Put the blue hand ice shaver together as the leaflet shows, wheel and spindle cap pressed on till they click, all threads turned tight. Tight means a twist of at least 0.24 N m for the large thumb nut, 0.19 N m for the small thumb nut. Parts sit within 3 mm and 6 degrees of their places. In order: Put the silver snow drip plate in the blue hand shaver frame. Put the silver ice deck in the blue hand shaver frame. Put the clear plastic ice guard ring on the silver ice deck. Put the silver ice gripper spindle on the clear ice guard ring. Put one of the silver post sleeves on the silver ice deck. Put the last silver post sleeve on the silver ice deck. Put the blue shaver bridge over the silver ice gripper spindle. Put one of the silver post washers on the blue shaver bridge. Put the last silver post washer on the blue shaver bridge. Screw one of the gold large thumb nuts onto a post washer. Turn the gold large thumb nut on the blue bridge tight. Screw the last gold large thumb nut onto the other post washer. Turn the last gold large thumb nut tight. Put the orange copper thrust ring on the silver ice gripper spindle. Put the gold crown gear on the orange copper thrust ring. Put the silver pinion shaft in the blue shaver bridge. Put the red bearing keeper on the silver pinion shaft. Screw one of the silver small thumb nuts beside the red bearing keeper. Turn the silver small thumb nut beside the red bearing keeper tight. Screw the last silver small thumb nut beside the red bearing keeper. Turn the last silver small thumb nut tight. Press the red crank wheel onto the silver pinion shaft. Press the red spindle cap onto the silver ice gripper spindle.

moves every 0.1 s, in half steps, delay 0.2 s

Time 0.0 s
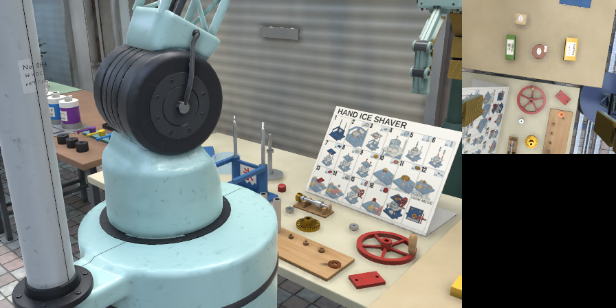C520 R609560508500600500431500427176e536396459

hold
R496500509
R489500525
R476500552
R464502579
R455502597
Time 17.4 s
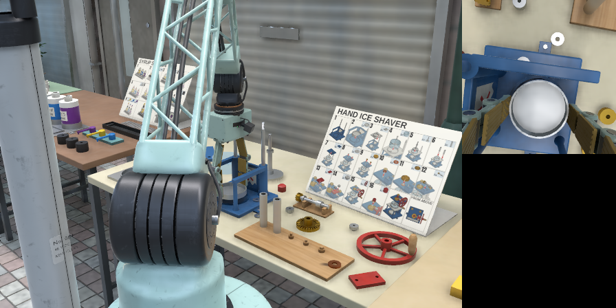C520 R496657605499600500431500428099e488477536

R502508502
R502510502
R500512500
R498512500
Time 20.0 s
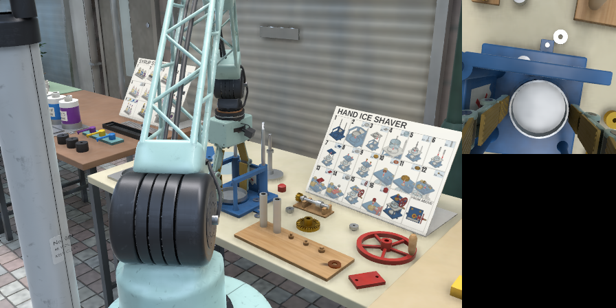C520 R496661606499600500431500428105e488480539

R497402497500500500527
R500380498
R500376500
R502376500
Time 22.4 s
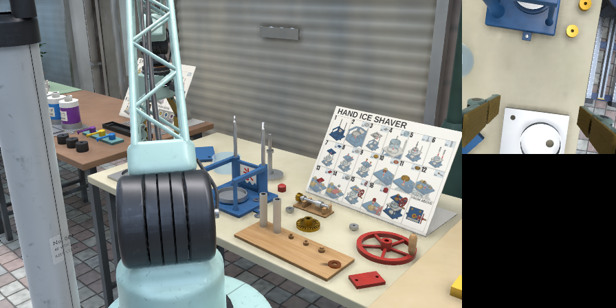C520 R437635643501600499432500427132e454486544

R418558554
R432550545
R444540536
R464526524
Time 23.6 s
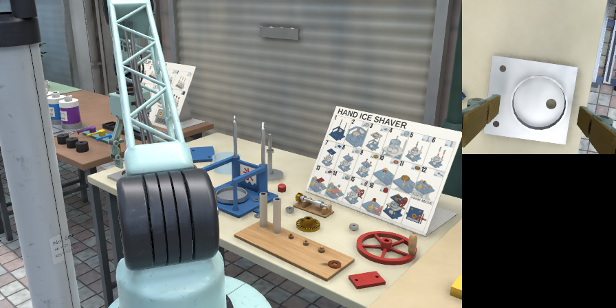C520 R411652660500600500432500426132e437513558

R498550500
R498552500
R500540500
R500524502
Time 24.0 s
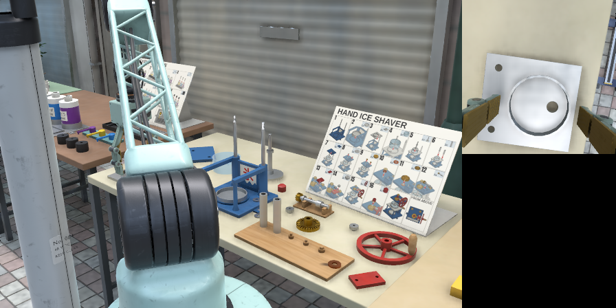C520 R411660660500600500432500426132e437517560

R500508502
hold
hold
R500500500500500500460
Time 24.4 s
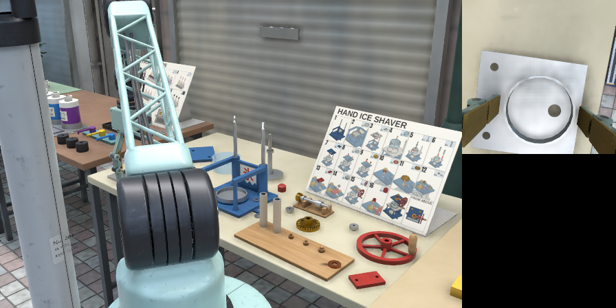C520 R411665660500600500432500426132e436520561

R500500498500500500460
R500500498500500500460
hold
R500500502500500500460
R500502502500500500490
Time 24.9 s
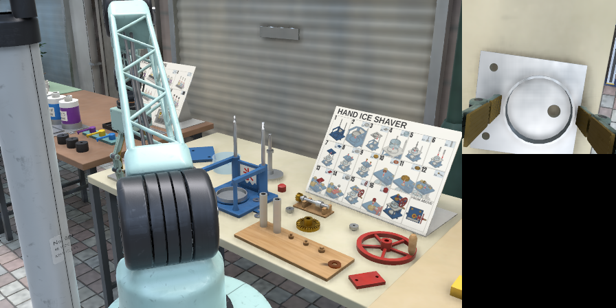C520 R411665660500600500432500426122e436520561

R500502502500500500490
R500502502500500500490
hold
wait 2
R500502500
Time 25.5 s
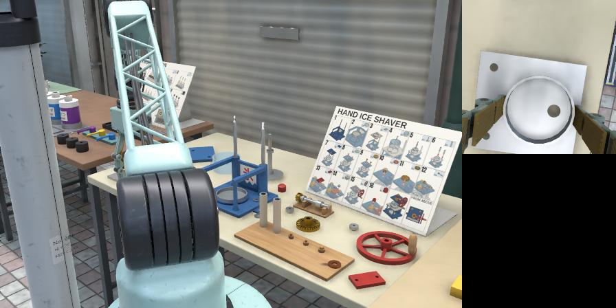C520 R411665660500600500432500426115e436521561

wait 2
R500488500
R500474500
R502448500
R507428496
R527412484
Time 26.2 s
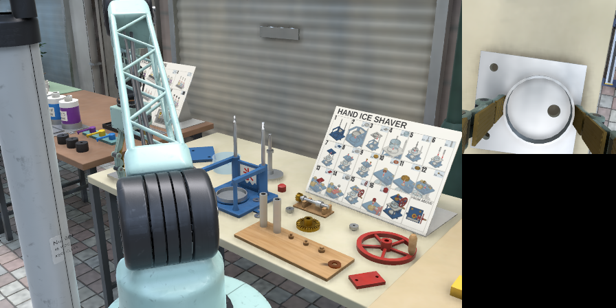C520 R411662660500600499432499426115e437520561

R547410472
R563408460
R573408452
R579406450498502498500
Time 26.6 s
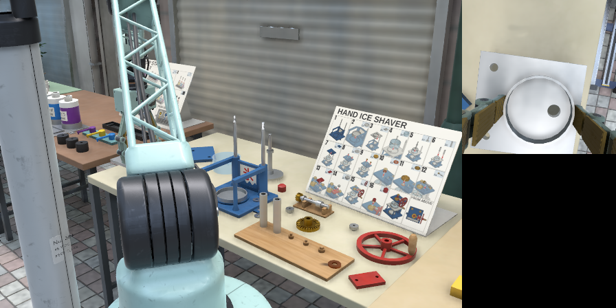C520 R418646656499600501433500426115e441507555

R579406450
R579406450
R579406450
R579406450
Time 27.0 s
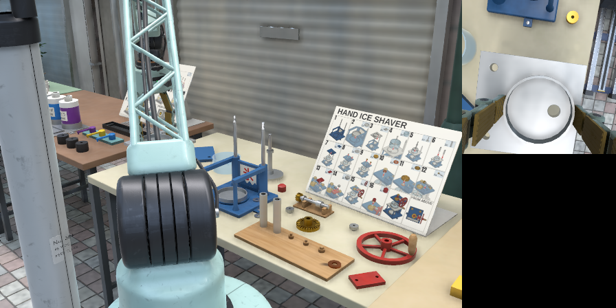C520 R434627645498600501432500427115e451487544

R579408450
R576412453
R572418456498502498500
R570430456
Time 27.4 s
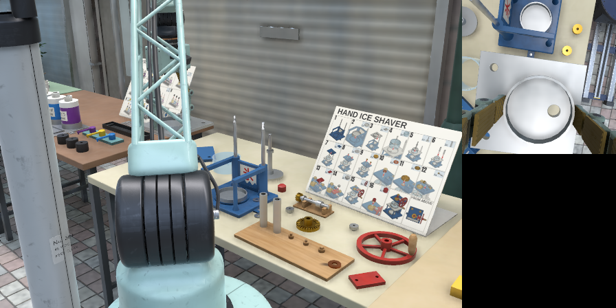C520 R451609635498600501432500427115e461471531

R570442456
R573456452
R581466448
R592474443
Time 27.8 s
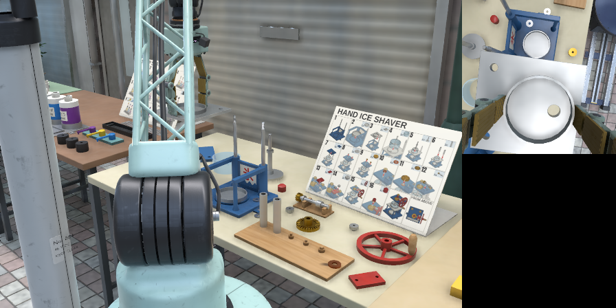C520 R466596626498600501431499427115e469461520

R599478438
R592482441
R577488451
R558504465
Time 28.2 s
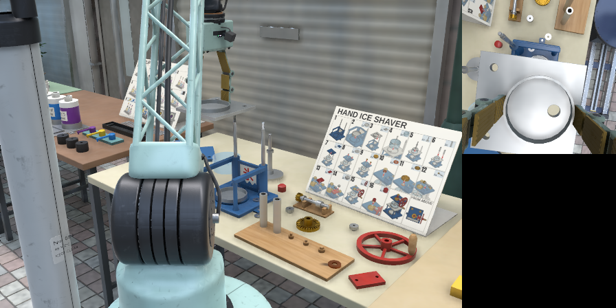C520 R485592613498600501431499427115e478453509

R540518475
R521522485
R507516494
R500506500
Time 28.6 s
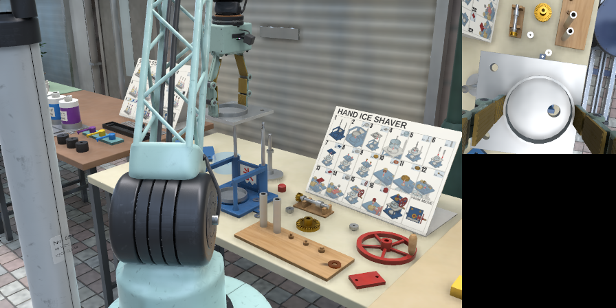C520 R497594606498600500431499427115e484450505

hold
R500496500
hold
hold
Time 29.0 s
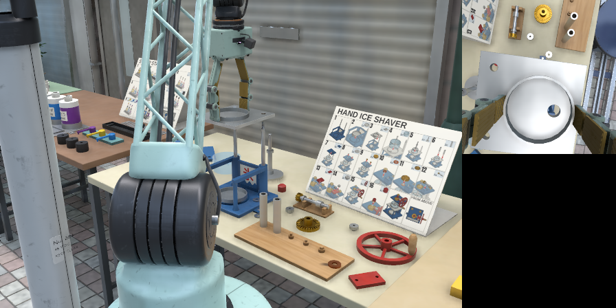C520 R497596606499600500431499427115e485451506

R500496500502502498500
R500498500
R498500498
R498502498
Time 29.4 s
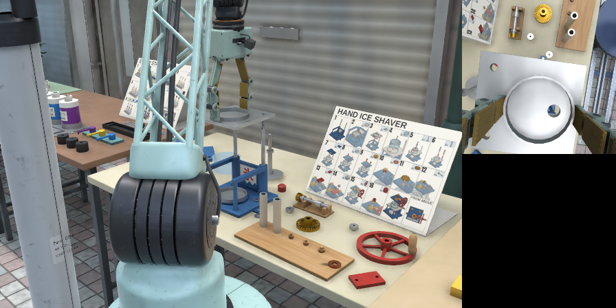C520 R497597606500600500431500428115e485451506

R500504500
R500504500
R500504500
R500504500
